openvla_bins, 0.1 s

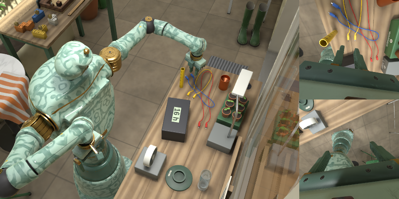R -229 230 1217, 2 60 80, -57 66 -49, 110. L 253 -159 1753, 2 59 80, 68 58 -45, 27. Base. Camera 1511, -2 -60 -80

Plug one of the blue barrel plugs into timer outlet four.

128 128 128 128 128 128 255 133 119 146 127 110 104 63 128 128 128
